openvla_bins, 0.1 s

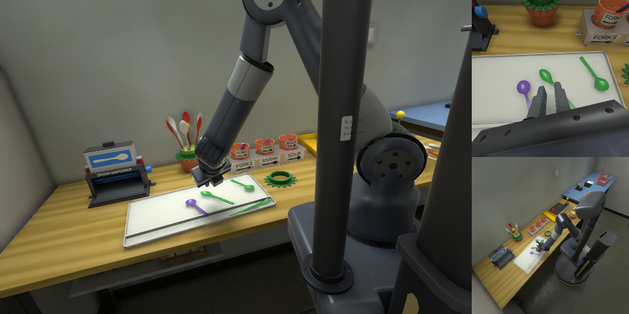R -84 78 787, -12 42 90, 84 -44 32, 17. Base. Camera 468, -9 -91 -39

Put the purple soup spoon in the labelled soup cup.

126 134 125 130 122 130 40 128 128 128
